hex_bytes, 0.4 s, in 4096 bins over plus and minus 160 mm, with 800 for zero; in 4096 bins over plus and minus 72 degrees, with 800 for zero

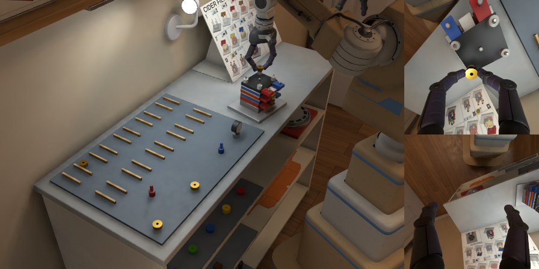R 496 605 1409, 0 100 0, -84 0 -54, 126, tips 0 -74 146, 0 74 147. L 196 738 1308, 0 100 0, -95 0 -32, 18, tips 0 17 146, 0 -17 146. Base. Camera 871, 0 62 78, 100 0 0

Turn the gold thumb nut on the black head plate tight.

8008008008008008000008008008008008008007FD803801804806D00F92800800800800800800800800800
